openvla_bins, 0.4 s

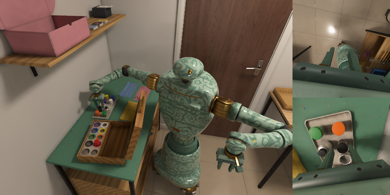R -393 75 1434, 4 79 61, -99 -4 12, 44. L 394 354 851, 2 80 60, -96 -15 23, 41. Base. Camera 1750, -2 -80 -60

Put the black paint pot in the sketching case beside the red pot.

128 135 134 128 128 128 102 128 128 128 128 128 128 96 128 128 128
